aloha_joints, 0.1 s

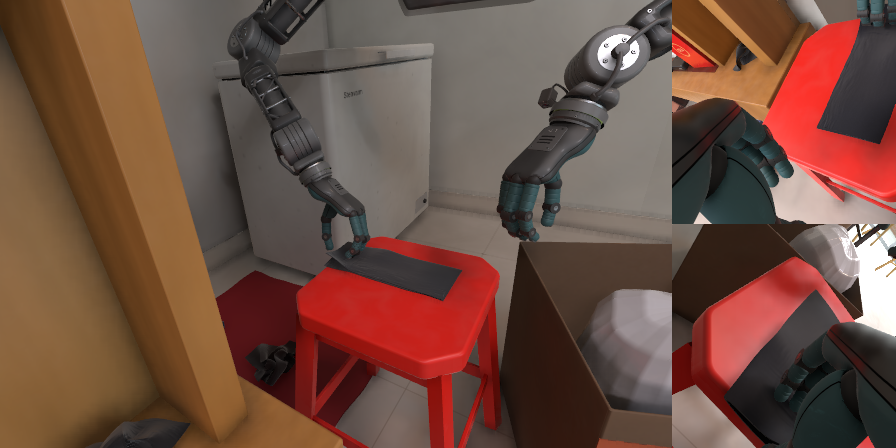R joints -14 58 -31 105 63 -32 -58, 340 -290 482, 18 -14 -97, 32 94 -8, 37, tips 15 21 124, 21 73 126, 4 73 125, -13 74 122. L joints 77 27 -118 100 42 -33 37, 453 11 579, 6 12 -99, -47 88 8, 38, tips 14 -20 124, 21 -73 125, 4 -74 125, -13 -73 122. Torso joints 180. Base. Camera 949 -189 819, -89 -16 -42, -13 99 -9
[1.342, 0.478, -2.064, 1.739, 0.735, -0.574, 0.643, 0.40, 0.014, -0.020, 0.124, 0.021, -0.073, 0.125, 0.004, -0.074, 0.125, -0.013, -0.073, 0.122, -0.237, 1.004, -0.532, 1.838, 1.108, -0.558, -1.019, 0.39, 0.015, 0.021, 0.124, 0.021, 0.073, 0.126, 0.004, 0.073, 0.125, -0.013, 0.074, 0.122, 0.180, 0.000, 0.000, 0.000]

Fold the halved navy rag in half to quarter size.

[1.341, 0.478, -2.064, 1.741, 0.734, -0.575, 0.645, 0.39, 0.015, -0.020, 0.124, 0.021, -0.073, 0.125, 0.004, -0.073, 0.125, -0.013, -0.073, 0.122, -0.243, 1.012, -0.533, 1.832, 1.113, -0.554, -1.025, 0.38, 0.015, 0.021, 0.124, 0.021, 0.072, 0.126, 0.004, 0.073, 0.125, -0.013, 0.074, 0.122, 0.180, 0.000, 0.000, 0.000]
